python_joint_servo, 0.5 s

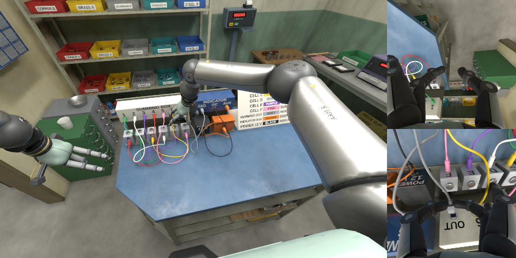R joints 95 17 -105 70 -65 -4 54, 708 -80 988, 32 7 -94, -2 100 7, 8, tips 0 -16 128, 23 77 145, 0 10 130, -23 77 145. L joints 112 69 -110 120 -77 -1 41, 491 342 1036, 21 -4 -98, 17 98 -1, 24, tips 0 22 144, 23 -101 131, 0 -20 147, -23 -102 129. Torso joints 789. Base. Camera 134 -14 1516, 68 -13 -72, -19 -98 0
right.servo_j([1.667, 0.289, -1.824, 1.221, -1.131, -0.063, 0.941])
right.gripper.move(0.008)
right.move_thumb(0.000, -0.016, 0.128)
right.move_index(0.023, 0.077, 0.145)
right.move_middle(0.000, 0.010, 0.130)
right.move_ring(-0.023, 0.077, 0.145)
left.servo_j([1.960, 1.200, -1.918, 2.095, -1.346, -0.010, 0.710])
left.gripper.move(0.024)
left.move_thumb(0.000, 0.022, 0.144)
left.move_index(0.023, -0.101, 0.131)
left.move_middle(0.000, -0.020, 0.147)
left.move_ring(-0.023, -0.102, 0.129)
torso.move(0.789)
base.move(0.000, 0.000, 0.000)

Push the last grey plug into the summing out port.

right.servo_j([1.671, 0.244, -1.839, 1.167, -1.142, -0.065, 0.929])
right.gripper.move(0.000)
right.move_thumb(0.000, -0.008, 0.124)
right.move_middle(0.000, -0.002, 0.123)
right.move_ring(-0.023, 0.077, 0.146)
left.servo_j([1.960, 1.200, -1.918, 2.095, -1.346, -0.010, 0.711])
left.gripper.move(0.025)
left.move_thumb(0.000, 0.023, 0.145)
left.move_index(0.023, -0.103, 0.129)
left.move_ring(-0.023, -0.102, 0.130)
